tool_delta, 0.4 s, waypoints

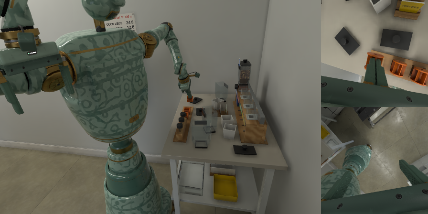R -291 154 410, 0 100 0, -61 0 -79, 110. L 143 505 1128, 26 95 18, -23 25 -94, 1. Base. Camera 610, -5 45 89, 99 10 0

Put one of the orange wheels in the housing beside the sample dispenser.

R501500500 L656498451486500497499 B500500500
